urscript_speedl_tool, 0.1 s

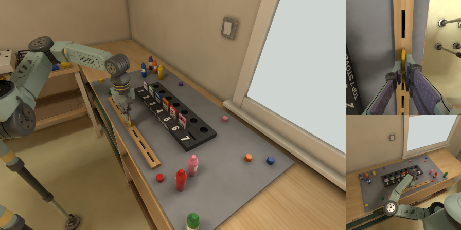R -201 523 622, 0 100 0, -84 0 -54, 5. Base. Camera 606, 1 64 77, 100 -2 0

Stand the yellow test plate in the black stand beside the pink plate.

speedl(in_tool([0.001, 0.002, -0.120, 0.00, 0.00, 0.00]), a=5)
rq_move(255)
set_base([0.000, 0.000, 0.00])
